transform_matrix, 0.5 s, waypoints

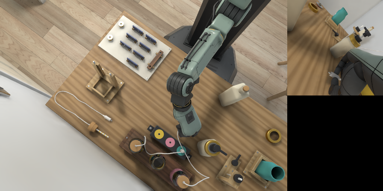R 535 37 28, 21 -12 -97, 46 89 -1, 1, tips 22 41 128, 24 69 130, 8 53 80, -13 51 71. Camera 669 -71 1032, -17 -9 -98, -46 89 0
matrix: -0.861 0.465 0.205 0.535 0.448 0.885 -0.122 0.037 -0.239 -0.013 -0.971 0.028; gripper: 0.001; thumb: 0.022 0.041 0.128; index: 0.024 0.069 0.130; middle: 0.008 0.053 0.080; ring: -0.013 0.051 0.071

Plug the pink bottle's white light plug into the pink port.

matrix: -0.617 0.753 0.228 0.546 0.724 0.657 -0.209 0.023 -0.307 0.036 -0.951 0.043; gripper: 0.000; thumb: 0.023 0.045 0.126; index: 0.025 0.065 0.128; middle: 0.008 0.054 0.078; ring: -0.013 0.050 0.070
